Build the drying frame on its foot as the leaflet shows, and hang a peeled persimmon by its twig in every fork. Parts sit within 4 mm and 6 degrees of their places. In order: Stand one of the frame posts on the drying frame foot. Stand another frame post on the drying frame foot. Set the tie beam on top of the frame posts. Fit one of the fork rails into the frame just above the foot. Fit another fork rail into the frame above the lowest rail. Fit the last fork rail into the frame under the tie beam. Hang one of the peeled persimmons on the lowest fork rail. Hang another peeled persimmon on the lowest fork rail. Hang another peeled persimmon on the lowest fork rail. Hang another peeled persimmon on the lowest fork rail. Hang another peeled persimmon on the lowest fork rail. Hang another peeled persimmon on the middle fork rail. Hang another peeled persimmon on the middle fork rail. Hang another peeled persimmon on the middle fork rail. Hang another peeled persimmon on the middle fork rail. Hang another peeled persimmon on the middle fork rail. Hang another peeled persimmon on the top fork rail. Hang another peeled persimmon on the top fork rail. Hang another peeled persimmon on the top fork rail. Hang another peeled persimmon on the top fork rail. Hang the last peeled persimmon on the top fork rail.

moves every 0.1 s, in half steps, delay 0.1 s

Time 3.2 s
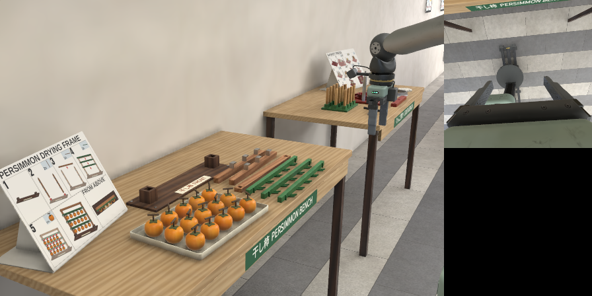C517 R611599616500600500551500586110e661520543

hold
B504500500
B513500500
B526500500
B538500500
B548500500
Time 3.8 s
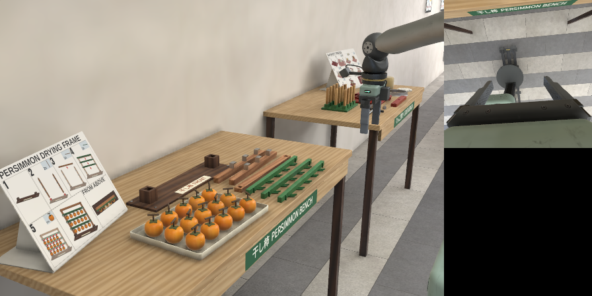C517 R604598619500600500551500586110e656520546

B555500500
B560500501
B562500501
B562500500
B558500500
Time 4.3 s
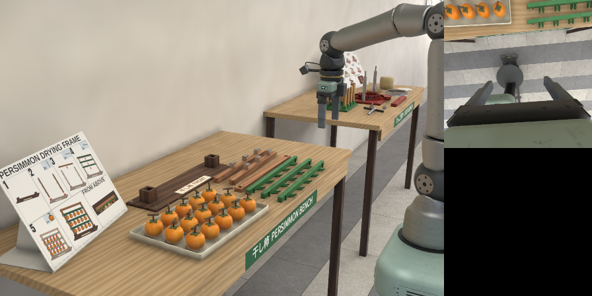C517 R573599637500600500550500586110e624520565

B552500500
B544500500
B533500500
B521500500
B509500500
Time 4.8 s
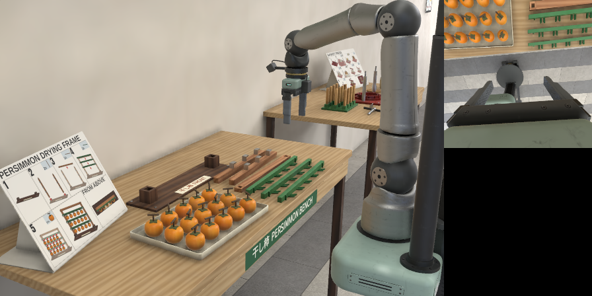C517 R555599648500600500550500586110e606520575

hold
hold
hold
hold
hold
R499508515502504501460
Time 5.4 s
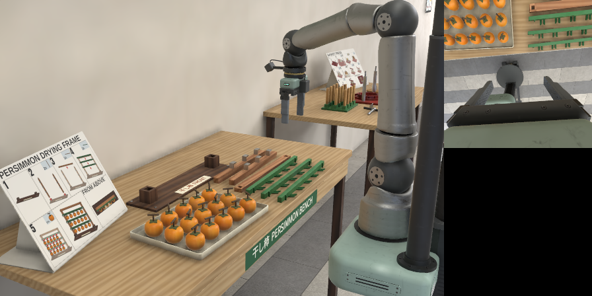C517 R554599649500600500550500586110e605520576

R497516531504510501460
R492530557507520503460
R490542578512528502467
R489550592514532503500
R487552598514534503500
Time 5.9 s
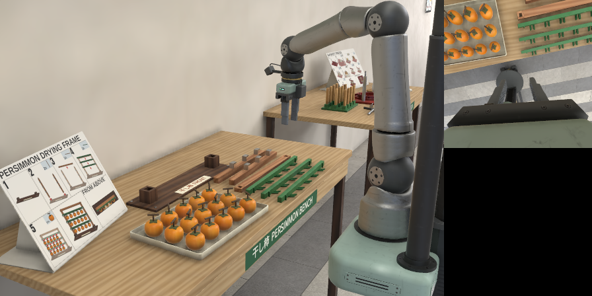C517 R553605660499600506562496578040e600521584

R487552598516534504500
R487552598516532504500
R489550598515532506500
R489552598515534506500
R489550598516534504500
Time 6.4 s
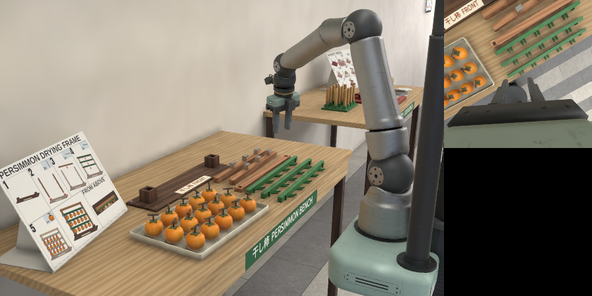C517 R550619687499598519584490554040e590527603

R487550598516534504500
R490552596516534504500
R489552594516534504500
R484550590516534504500
R479550584516534504500
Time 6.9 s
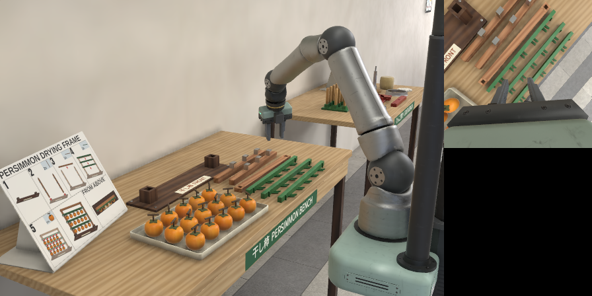C517 R547633714505595531597488522040e577540621

R476550576518534504500
R474552569516534504500
R469552561516534504500
R465552555516534504500
R462550550516534504500
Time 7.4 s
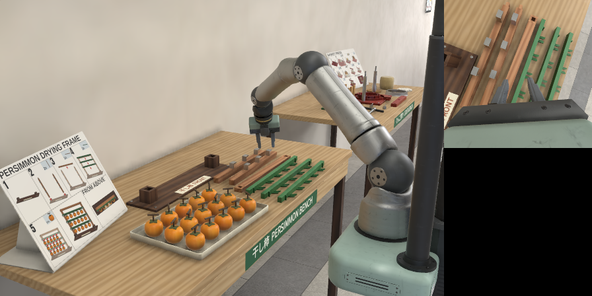C517 R541648734513590541599491488040e562559633

R461550547516534504500
R461548543516532504500
R463546537514530503500
R474534529509522503500
R484522520507512503500
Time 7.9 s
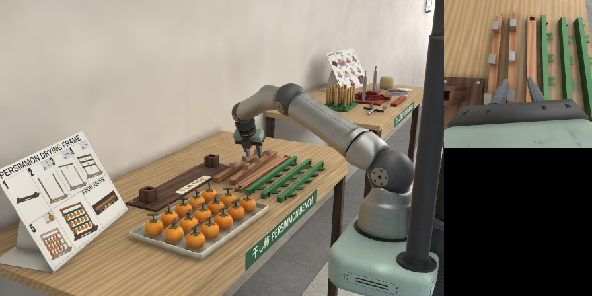C517 R530661747525585546590497457040e550584640

R493508508
R497504501502502501500
hold
hold
R506520513
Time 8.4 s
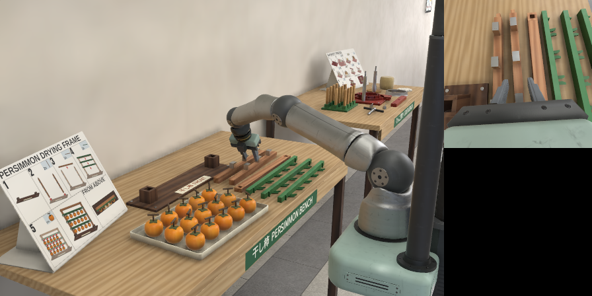C517 R528664749526584548587500451040e549591642

R512540524
R517550530
R514546526500498500500
R509536521
R506522513
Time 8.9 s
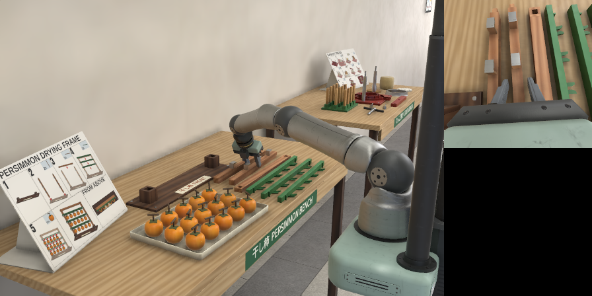C517 R531674755527584547587500451040e553602647

R502508505
hold
hold
R500500500500500500460
hold
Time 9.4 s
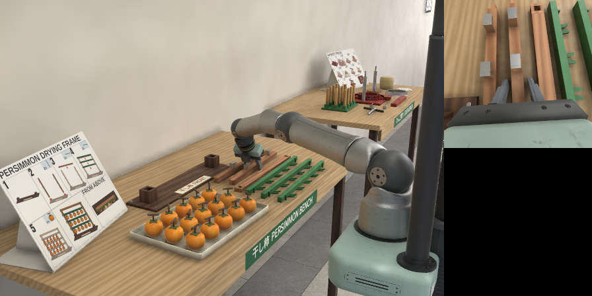C517 R532676756526584548588500452035e554606649

R500500500
hold
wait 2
R499490497
R496482492
R486484469
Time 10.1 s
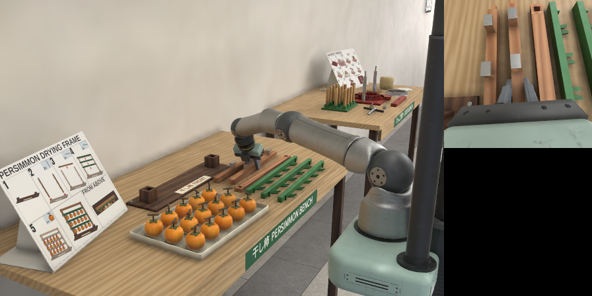C517 R532675756526584548588500452023e554605649

R479494447
R483502453
R494510476
R498514493
R497508497
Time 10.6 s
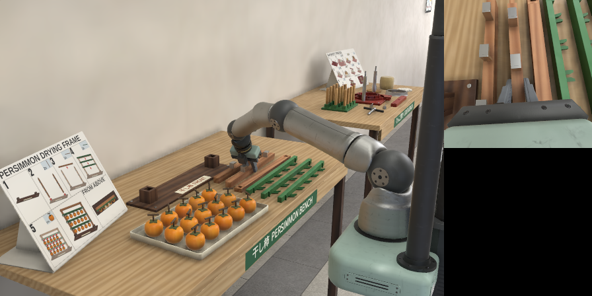C517 R528676747526584548588500452023e547595642

R500504500
hold
hold
hold
R500500500500500500517
hold
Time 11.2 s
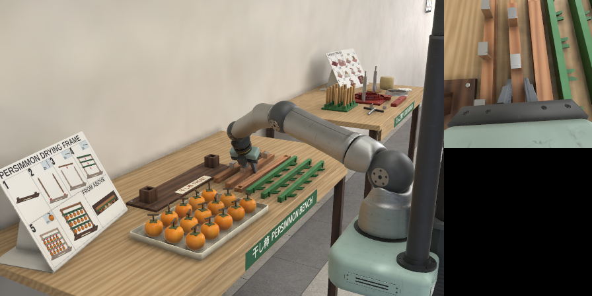C517 R528676747526584548588500452023e547595642

hold
hold
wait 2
R499498497495500502500
R497496497490500505500
R499496497484502509500
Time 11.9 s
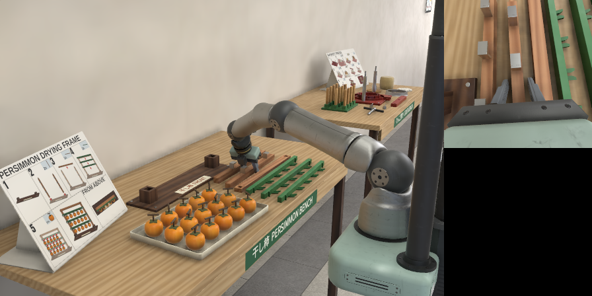C517 R528676747525585545588500452040e548595642

R498502495479502511500
R497504497481500510500
R497506497486500508500
R501504498492500505500
hold
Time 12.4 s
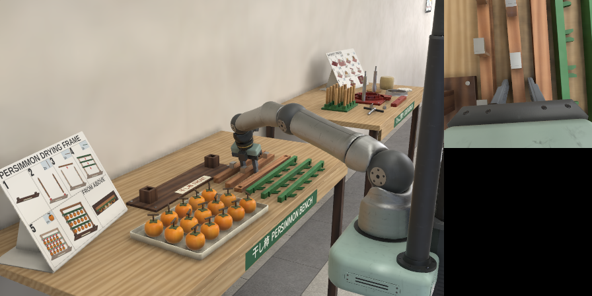C517 R528677746518593532587500451040e554598648

hold
R498500499500500500460
hold
hold
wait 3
R500476500
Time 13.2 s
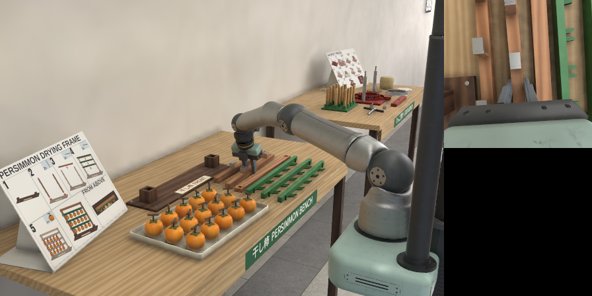C517 R528677746518593531587500451023e555599649

R498448499502498501500
R486428491508492501500
R471426481515486501500
R458430469520480503500
R451438465524476505500
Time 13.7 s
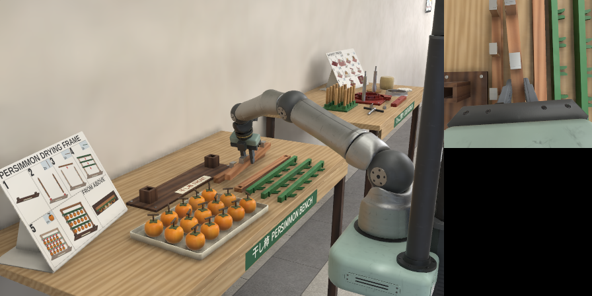C517 R524664744515592537590503457023e553585643

R446444461526474505500
R444446460526474505500
R444446460523474506500
R444448460522472508500
R444450460522472508500
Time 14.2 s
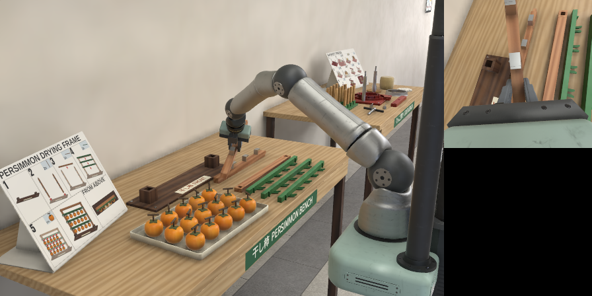C517 R510648733498580560597516482023e548564625

R443450458522472510500
R443454458521472512500
R443456458519472511500
R441458457519470511500
R443458458519470513500
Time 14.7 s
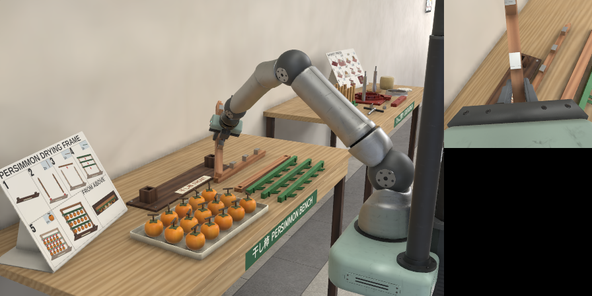C517 R494635722472565571596526514023e548553611

R446460456519470513500
R444464456519470511500
R444466456521470512500e498490478
R446466456520472514500e494494481
R447466454520472514500e494498483
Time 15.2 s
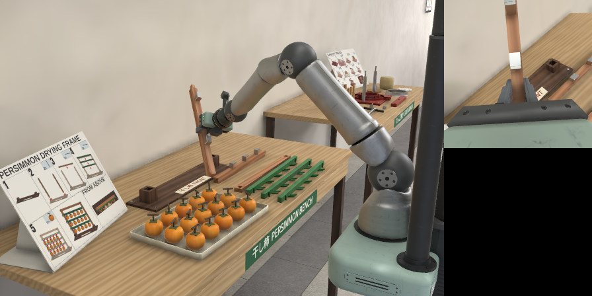C517 R478624710445546570584530546023e550547604

R447468454523474513500
R445470454525476514500
R445472454527478514500
R447474454527482514500
R445474452529484515500
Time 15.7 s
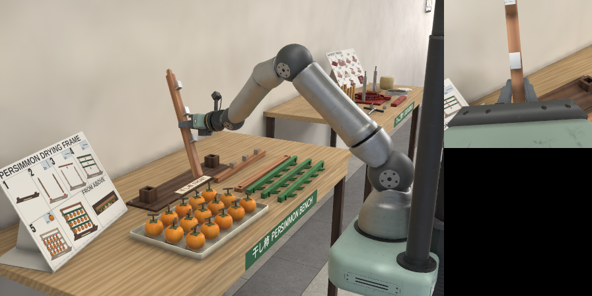C517 R463615697425523561566526571023e546549599

R445474452530486517500
R445478452532488518500
R444480449532492518500
R445480447531496520500
R446480450530498522500
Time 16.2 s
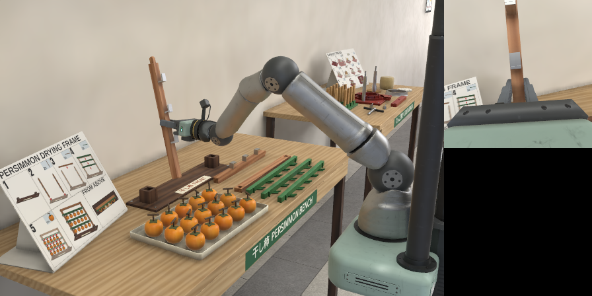C517 R448609683416494554553513584023e536556593

R448486451528498521500e456556475
R454500457525498518500
R466514466520500514500
R483526483510500508500
R496530494
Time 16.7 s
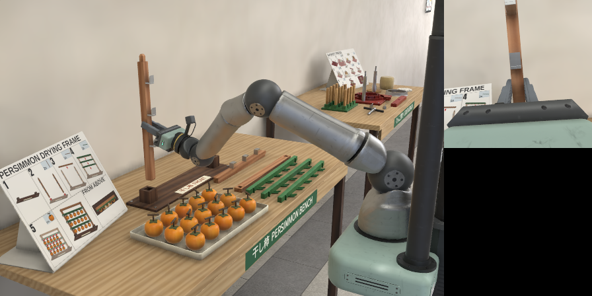C517 R435608671419466548551500586023e525571588

R502518501
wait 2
R500500500
hold
R500502500
R498506499
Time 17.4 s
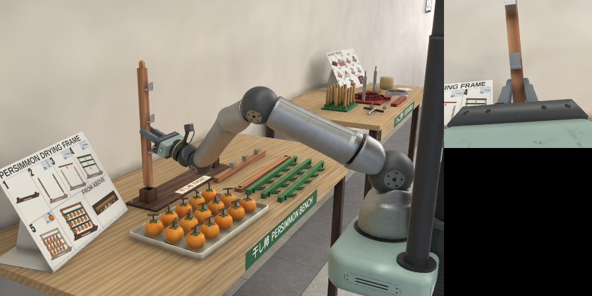C517 R434612670419465547550500586023e524574588

R498510499
R500510500
R500510500
R500510500
R500510500
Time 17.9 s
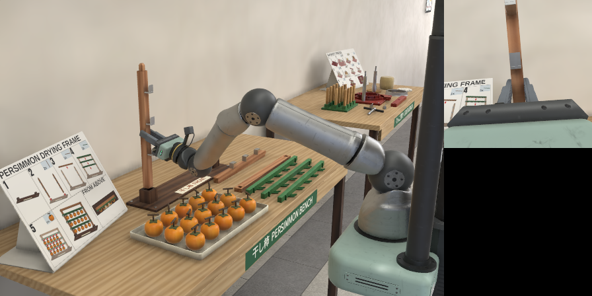C517 R434614670419465547550500586023e523576588

R500510500
R500510500
R500510500
R500510500
R500512500
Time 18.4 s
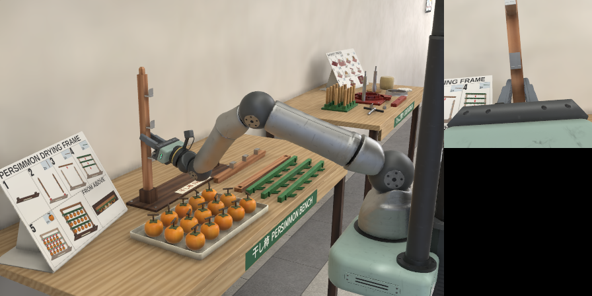C517 R434617670419465547550500586023e522578589

R500512500
R500510500
R500508500
R500510500
R500510500
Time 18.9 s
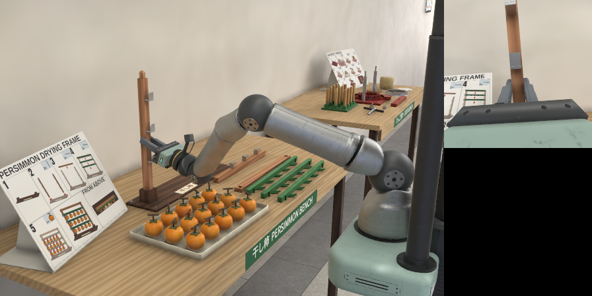C517 R434620670419465547550500586023e522580589

R500510500
R500510500
R500512500
R500510500
R500508500
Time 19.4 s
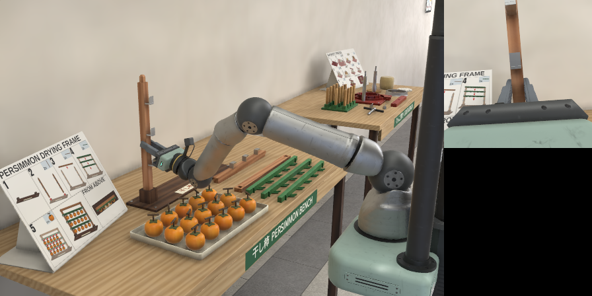C517 R434623670419465547550500586023e521582590

R502508501
R502510501
R500510500
R500508500
R500504500
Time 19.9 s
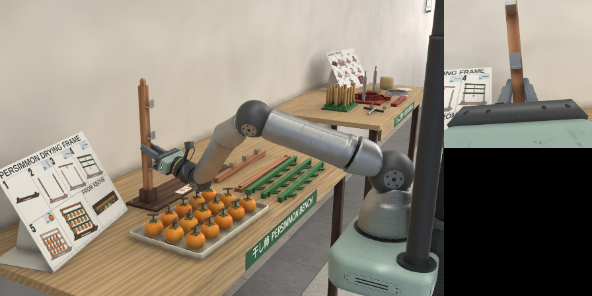C517 R434626670419465547550500586023e520584591

hold
R500504500
hold
R500500500
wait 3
R500500500500500500519
hold
hold
